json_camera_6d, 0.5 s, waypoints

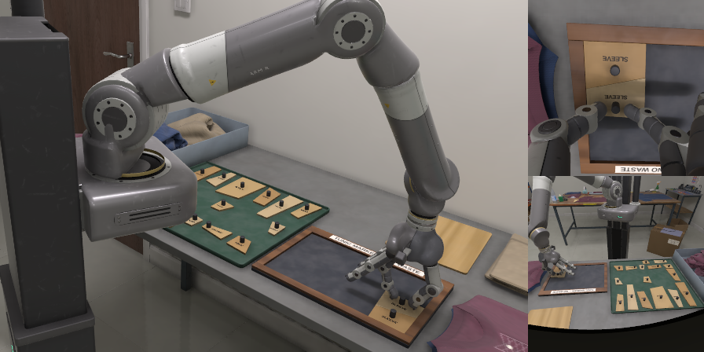R 306 259 1153, -9 91 41, -79 -31 53, 24, tips 0 -25 176, 30 116 165, 0 22 178, -30 117 164. Base. Camera 713, 8 -91 -40
{"arm": {"position": [0.306, 0.259, 1.153], "rotation": [-0.610, 0.274, -0.743, -0.788, -0.314, 0.530], "gripper": 0.024, "thumb": [0.000, -0.025, 0.176], "index": [0.030, 0.116, 0.165], "middle": [0.000, 0.022, 0.178], "ring": [-0.030, 0.117, 0.164]}, "base": [0.000, 0.000, 0.000]}

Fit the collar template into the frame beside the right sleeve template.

{"arm": {"position": [0.302, 0.237, 1.147], "rotation": [-0.603, 0.278, -0.748, -0.793, -0.311, 0.524], "gripper": 0.022, "thumb": [0.000, -0.025, 0.176], "index": [0.030, 0.125, 0.158], "middle": [0.000, 0.022, 0.178], "ring": [-0.030, 0.126, 0.156]}, "base": [0.000, 0.000, 0.000]}
